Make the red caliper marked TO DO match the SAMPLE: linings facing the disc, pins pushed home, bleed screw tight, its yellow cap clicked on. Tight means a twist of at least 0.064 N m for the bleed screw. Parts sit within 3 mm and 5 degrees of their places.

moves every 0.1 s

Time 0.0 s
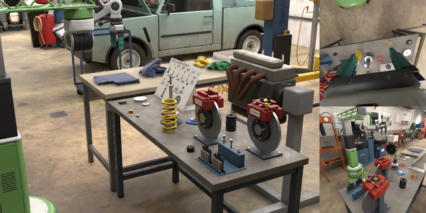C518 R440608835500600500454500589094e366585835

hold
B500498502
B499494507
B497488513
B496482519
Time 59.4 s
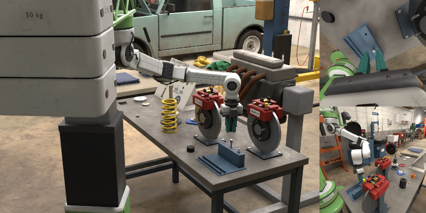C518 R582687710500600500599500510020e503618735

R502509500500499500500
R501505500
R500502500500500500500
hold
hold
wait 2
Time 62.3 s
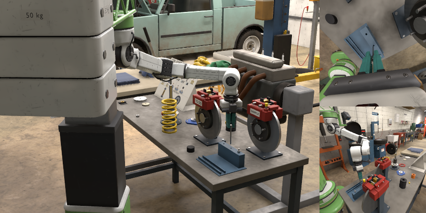C518 R580678711504600502600496508010e502615737

R472468518508512487500
R462479523511516484500
R457484524514517482500
R457484524515517482500
R457483523517517483500
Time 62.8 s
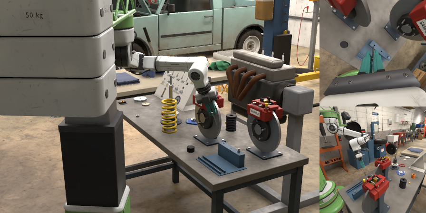C518 R560667723538591519591467474010e469610751

R458483524518516484500
R461485524519515484500
R464486524520514485500
R468488525521513485500
R472490526522512486500
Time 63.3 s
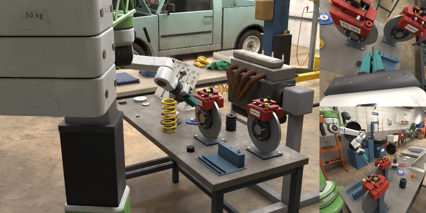C518 R540660737568565534568460439010e428604749

R476492526523511486500
R479493527524510486500
R480494527525508486500
R480495527526506487500
R481495527526505487500
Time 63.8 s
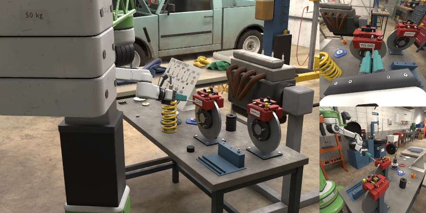C518 R529657751586527543548480415010e400612730

R482495526526504487500
R488496524522502489500
R497497521517501492500
R505499515510500496500
R509501509
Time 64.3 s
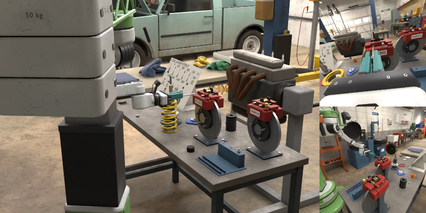C518 R527655762590500544544500410010e396635708

R508500504
R504500502
hold
hold
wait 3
R505500501
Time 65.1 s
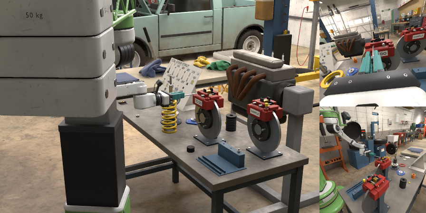C518 R528656763590500544544500410010e397635710

R509500503
R512500504
R513500505
R516500508
R519500510
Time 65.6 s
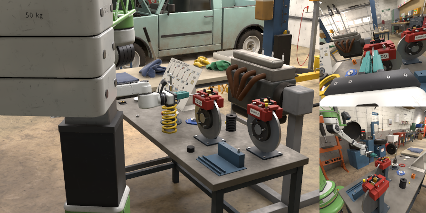C518 R535656766590500544544500410010e403636715

R521499510
R521500510
R520500510
R519499509
R517499508
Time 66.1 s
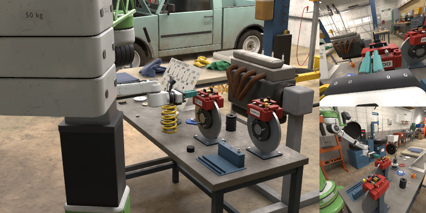C518 R546656771590500544544500410010e413636724

R513500507
R509500504
R505500502
hold
hold
R501499500500500500510
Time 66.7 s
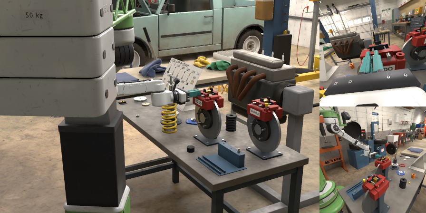C518 R550656773590500545545500410010e417636726

R500499500
hold
hold
hold
hold
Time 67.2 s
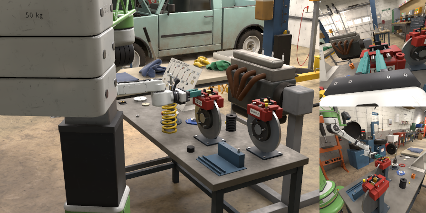C518 R550656773590500544544500410020e417636727

R500500500
hold
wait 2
R491500495499500500500
R482500489497500501500
R482502480489500504500
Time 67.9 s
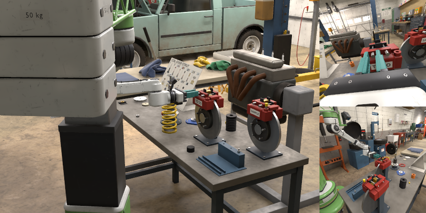C518 R545656770589503545545497411020e413635725

R489506472481499507500
R494508468476498509500e498457528
R497508466474496509500e507461528
R499508466473494510500e514465527
R499508466473493510500
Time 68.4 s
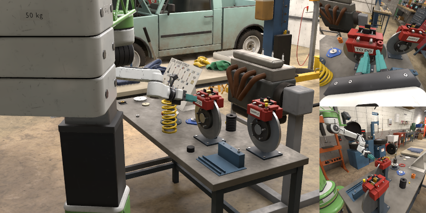C518 R542660753583537541554466423020e413615738

R500508466474492510500
R501508466475491511500
R506509466476489511500
R511511466477488512500
R518513466478487512500
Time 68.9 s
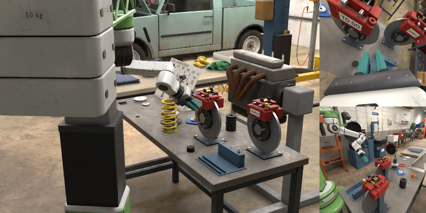C518 R545665735564569532575452455020e428611747

R523514466479486512500
R530517465480484512500
R536518465481483513500
R540519464482483514500
R542519464483483514500
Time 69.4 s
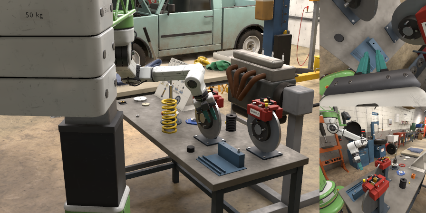C518 R563675716537591518593463497020e464623746

R544520465485482515500
R544520465486481515500
R542519466488482515500
R537519469490483514500
R529520476493487511500
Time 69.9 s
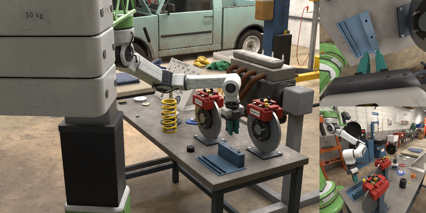C518 R584686698506600503594494533020e502628729

R520521483495491507500
R511518491498495503500
R505514497499498501500
R502509500500499500500
R502505500
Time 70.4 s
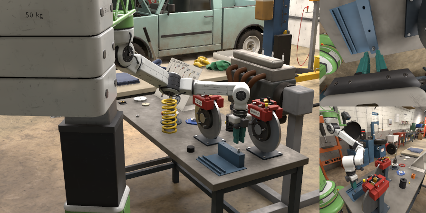C518 R589694694500600500592500540020e511629721

R501502500
hold
hold
hold
hold
R500510500e501500500
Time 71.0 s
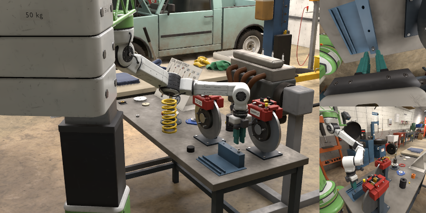C518 R589694694500600500592500540020e511630721

R500519500
R501520500
R501516500
R500511500
R499505500
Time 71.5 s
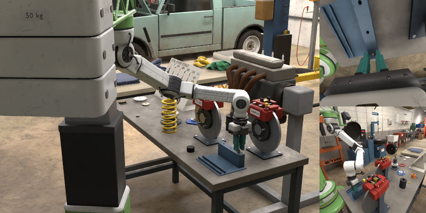C518 R589703694500600500592500540020e511632719

R500502500
hold
hold
R500499500500500500480
hold
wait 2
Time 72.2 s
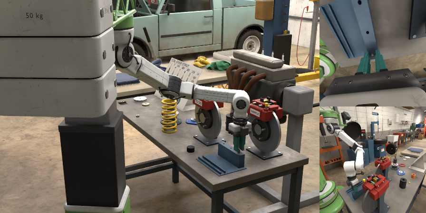C518 R589703694500600500592500540014e511632719

hold
hold
hold
hold
R500489500
R500476500500498500500
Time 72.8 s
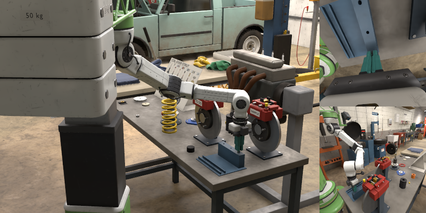C518 R589703694500600500592500540005e511632719

R501461502500491500500
R501452504500483501500
R502448506500471501500
R502452507500461500500e504485508
R503458509500456500500
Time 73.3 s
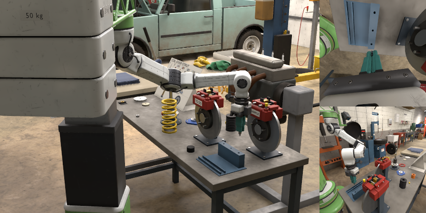C518 R590678697500600500567500574005e512625724

R503464511500455500500
R503468512500455501500
R503469514500455501500e504485505
R502470516500455500500e503474513
R502471518500455500500e501468517
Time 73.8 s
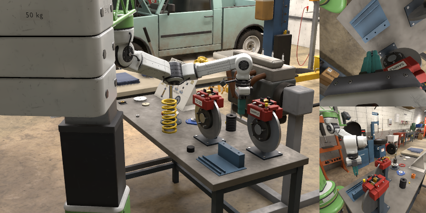C518 R592660704500600500490500600005e514617727

R502473520500455500500e500473514
R501474522500455500500e499475512
R499476524500455500500e497479511
R498477525500455500500e496478511
R496480527500455500500e494481511
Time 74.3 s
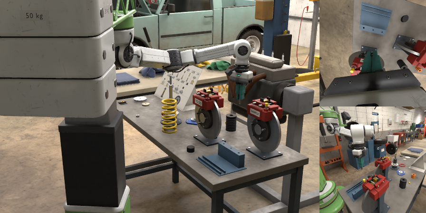C518 R592647716500600500419500559005e513603734

R494482529500455500500e490483512
R492486530500455500500e488486512
R490488530500455500500e489492510
R487491530500455500500e486497510
R484495529500455500500e484494512
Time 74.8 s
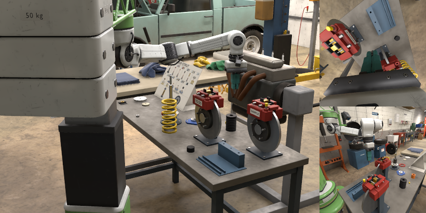C518 R587639732500600500402500479005e507597740

R481497528501455500500e480495513
R479499527501455500500e479500512
R476502526500455500500e476506511
R472505525499456500500
R467508525500460500500
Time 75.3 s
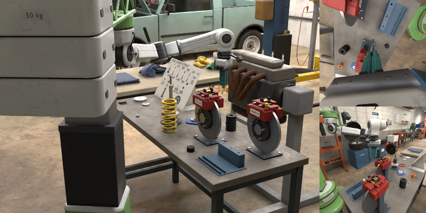C518 R575640747500600500450500413005e494599747

R464511524500466501500
R466511518500476501500
R472511512500487500500e473510506
R482510507500495500500
R490508504
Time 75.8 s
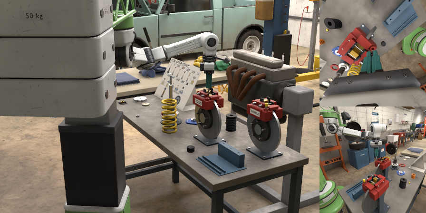C518 R560646756500600500486500401005e479606750

R496506500500500501500
R498504500
R500502500
hold
hold
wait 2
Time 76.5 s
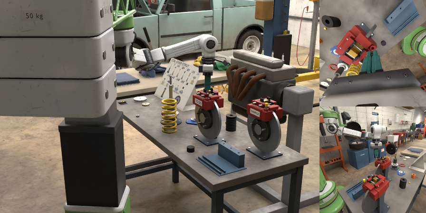C518 R559648756499600500486500401005e478607750

R501507499500498499500
R502514499500497499500
R501515499
R500511499500499500500
R500507500
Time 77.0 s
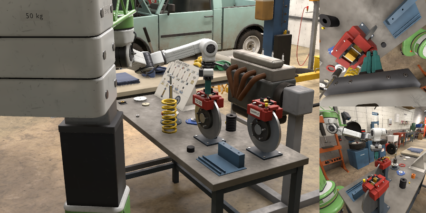C518 R559653756500600500489500401005e478610749

R500504500
hold
hold
R501500500500524500500
R501500499500549499500e498490504
